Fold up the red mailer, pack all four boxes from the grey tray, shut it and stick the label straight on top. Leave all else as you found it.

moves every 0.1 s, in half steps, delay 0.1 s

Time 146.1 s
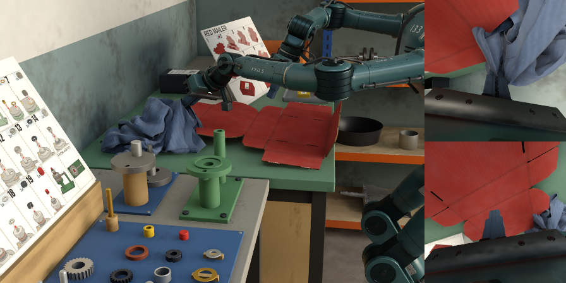C520 R540606625460591504460486409000e598555689 L476609614435564540430468436003e569573543

R406536499512452530500
R406538494510452530500
R405540496510452530500
R405540498509452531500
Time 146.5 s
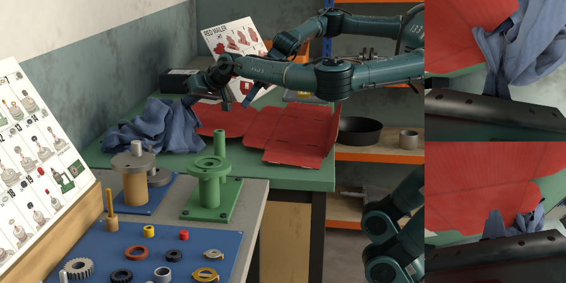C520 R520613625442581494498491400000e597561688 L476609614435564540430468436003e569573543

R412538496510456530500
R444524496506472519500
R482508497
hold
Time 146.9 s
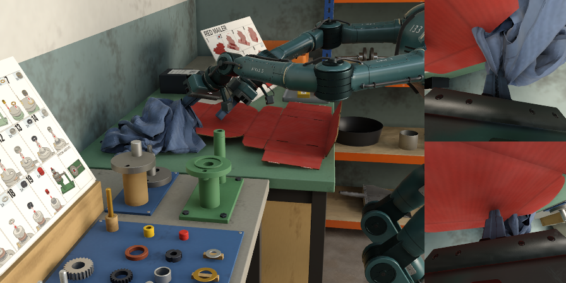C520 R502621624432570480528500404000e596570684 L476609614435564540430468436003e569573543

hold
R500502500500500500500
hold
hold
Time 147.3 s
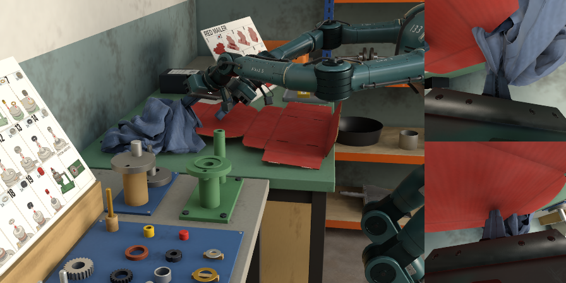C520 R502621624431570479529500404000e596570685 L476609614435564540430468436003e569573543

L501498498497500501500
hold
L502498501
hold
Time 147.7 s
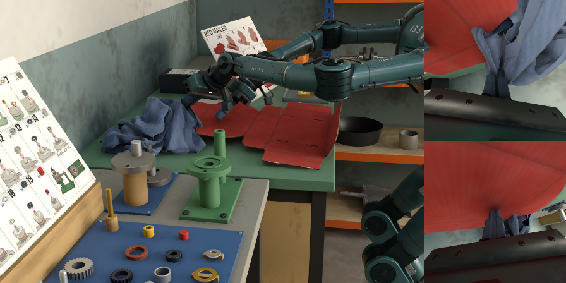C520 R502621624431570479529500404000e596570684 L476609614434564539430467436003e569573543

hold
hold
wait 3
R496494494499498502500 L502488494494506504500
R490490488498498506500 L506476489488512508500e501482485
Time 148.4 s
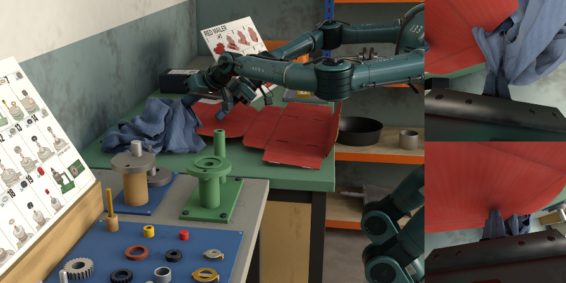C520 R502621624431570479529500404000e596570684 L476608614434564539430467437003e569573543

R487488484498498506500 L509470486486512510500e503474480
R485494484499498504500 L509472486484512509500
R480498484 L508472486484512509500
R478500479 L507472488486512508500
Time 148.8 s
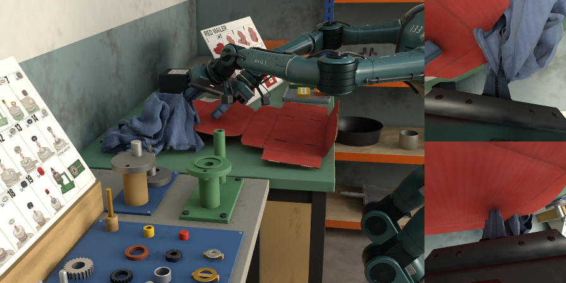C520 R499619621430567477530499405000e595570681 L478603611433564538427455448003e570569540

R478504479 L505482491492508505500
R482506480
R489514489
R495518496 L501496503
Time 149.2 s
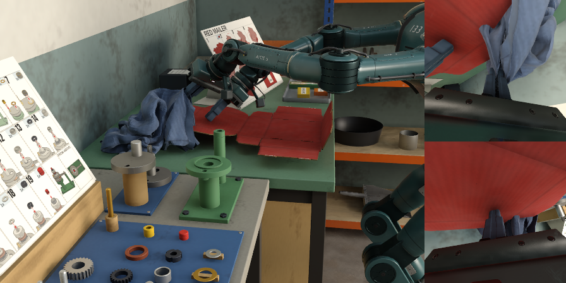C520 R495619616429567477530500405000e595572673 L479600609433564538426451453003e570567537

R500518500 L506490502
R500516500 L510484502500498500500
R502516501 L513478501
R502516501 L513480501
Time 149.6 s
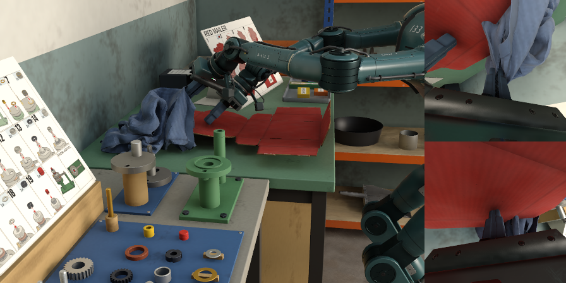C520 R494621616429567477530499405000e595573671 L480599609433564537427451453003e571567537

R502518501 L513480501
R502520501 L513478501500498500500
R502522501 L512476502
R502526501 L512476502
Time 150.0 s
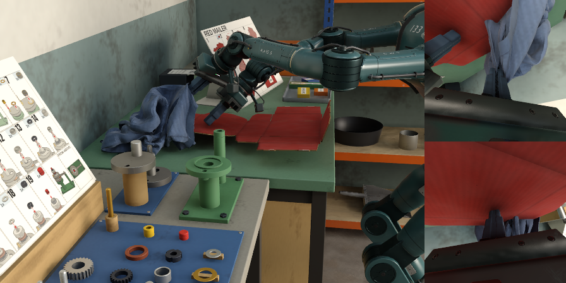C520 R494622616428566477530500405000e595574671 L483596609433565536427451452003e571565535

R504530500 L512474502501500503500
R504530500 L511472504
R504532500 L511470504500500504500
R504536500 L511468504
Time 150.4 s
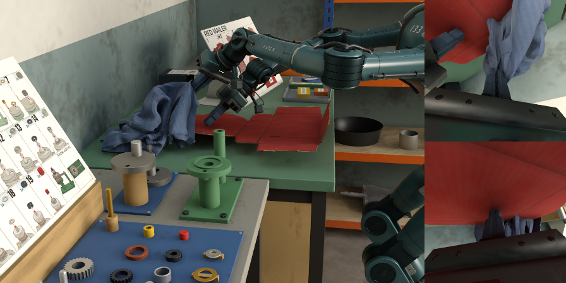C520 R494623616428565477530500405000e595575671 L485594609433566535427451451003e572564534

L509472505503500503500
hold
L502474507
hold
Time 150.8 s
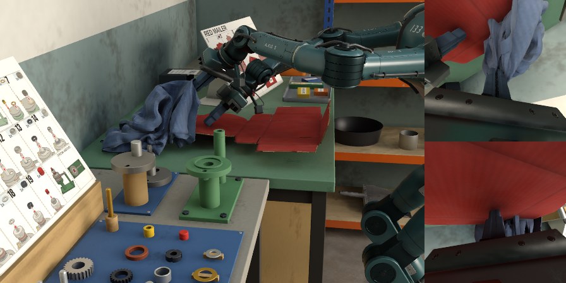C520 R494623616428565477530500405000e595575671 L486593609433566534428452451003e572564534

hold
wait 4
R506536500 L501472503
L499466497504500506500
R506538500 L498462495
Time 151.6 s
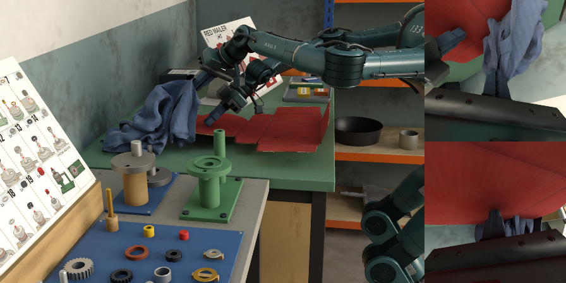C520 R494623616428565477530500405000e595575671 L486593609433566534428452451003e572563534

R506538500 L501452496
R506540500 L500450496503500508500
R507542498 L499452497
R507546498 L497454497507502509500
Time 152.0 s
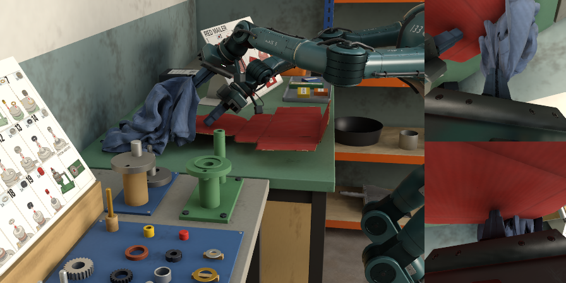C520 R494622616427564477530500405000e595575671 L486590606433566532428452450003e572562533

R507548498 L495450496507502511500
R507550498 L497448497507500511500
R507552498 L497446497
R509554499 L496444494508500512500
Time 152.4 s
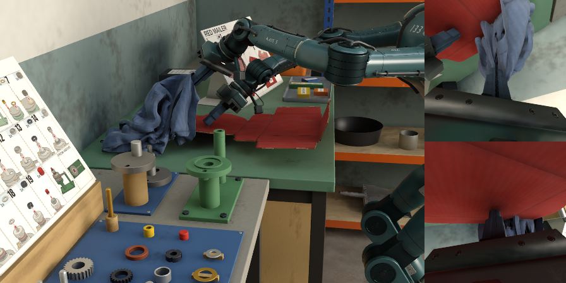C520 R494622616427564476530500405000e595575671 L485588604432566532429451450003e573562532

R509558499 L496440494
L499448497
hold
hold
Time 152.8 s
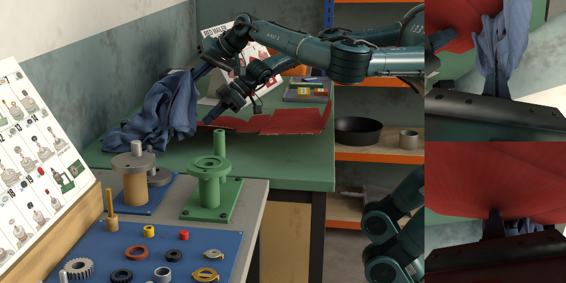C520 R493622618426563477530500404000e595575671 L485584602431565531430451449003e573560530

hold
hold
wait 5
L468464511
L439466513e485492539
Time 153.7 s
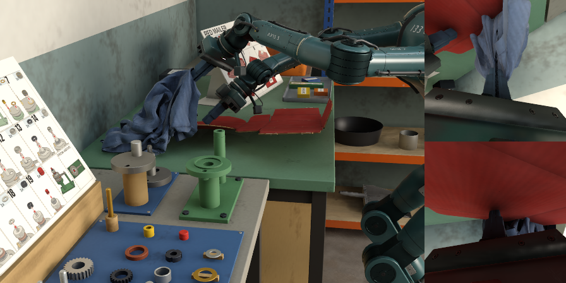C520 R493622618426563477530500404000e595575671 L485584602431565531430451449003e573561530

L428470515e483492551
L435472518e487492551
L458476531
L485476546
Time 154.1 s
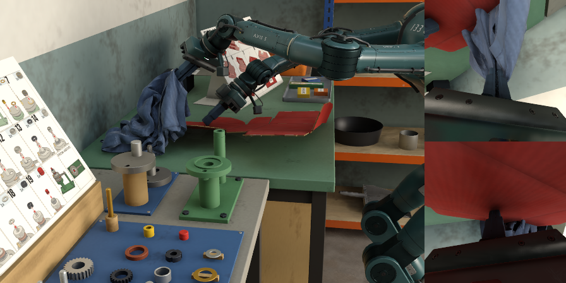C520 R493622617426563477530500404000e595575671 L473585603432566532429451449003e570560541

L514476552
L537474555
L551474545
L560474538
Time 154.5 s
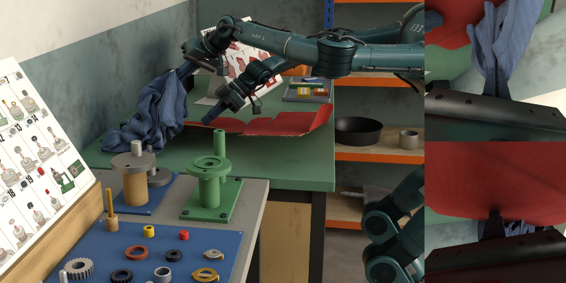C520 R492622618425562478529500404000e595575671 L477586611430565530431450448003e569560542

L566472523
L569470509
L564468494e519492443
L558466483e525490439
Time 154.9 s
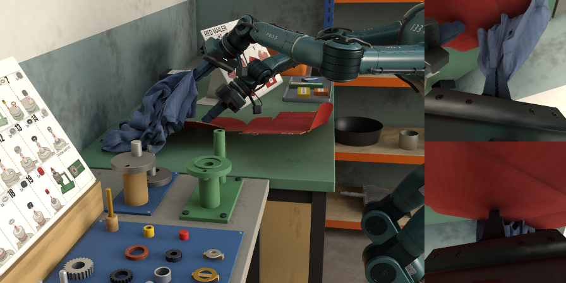C520 R493622618425563477529501404000e595574671 L488586610429564529432449447003e571561535

L549466472e528492438
L538464463e529498440
L521462455e529498445
L506466451e529496451
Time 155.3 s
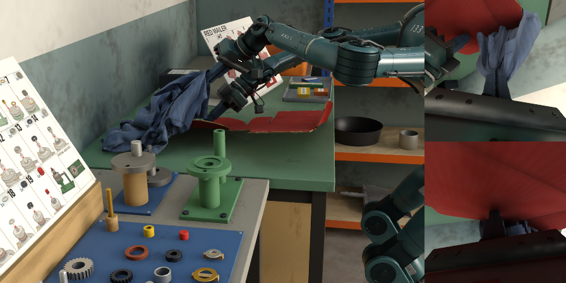C520 R494622616427563476531500405000e595574672 L496585601429564530432449447003e577560523

L486464452e522498464
R499558508 L470464454e516500476
L457466460e505496491
L446466469e499492504
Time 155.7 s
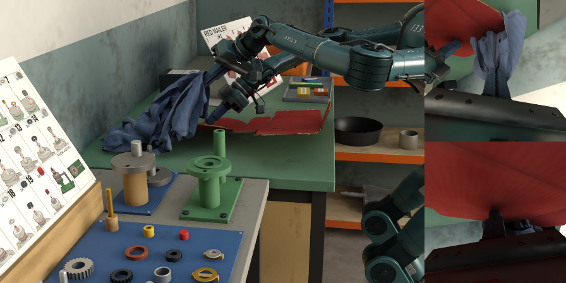C520 R495622615427564475532499405000e595575672 L493584590430564532430450449003e580561517

L436466482e488492521
L431468495e480494535
L433470509e477496545
L434470522e475490555
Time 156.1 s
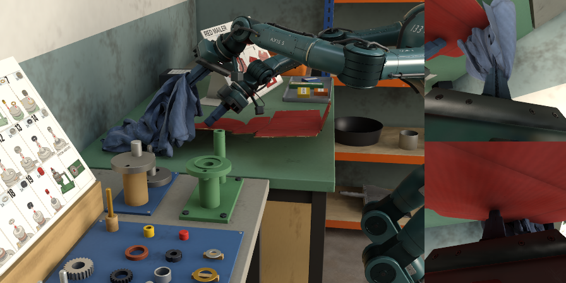C520 R494622615427564475532498405000e595575671 L481583586432565533429451449004e577561522

L441472537
L452472548
L466474556
L480476559
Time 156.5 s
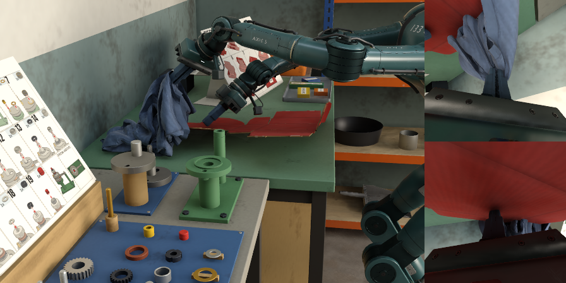C520 R493622616426563475531499405000e595575670 L471584594432566533429451450004e571560536

L502472546
L523470530
L538466512
L545466504
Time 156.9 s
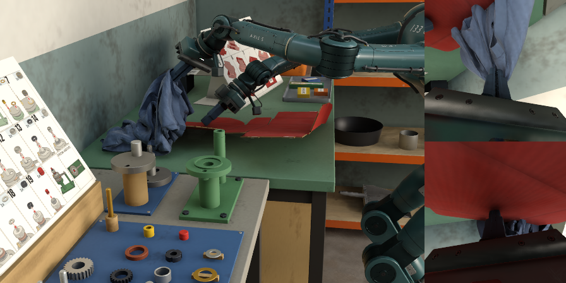C520 R492622617425562476530500405000e595575670 L472584602431565532430451449003e570560541

L551464502e518492447
L551464502e518490451
L532466506e511490472
L512468509e504492489
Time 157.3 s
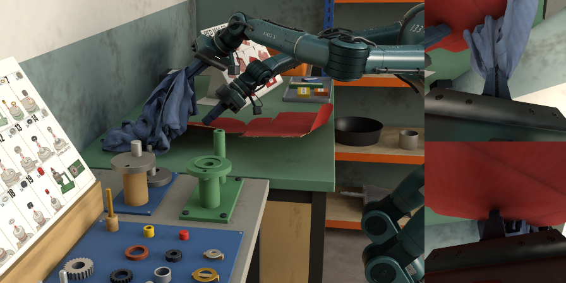C520 R493622617426562476530500405000e595575671 L483583601430565531430450448003e573559531

Le502492494
hold
hold
hold
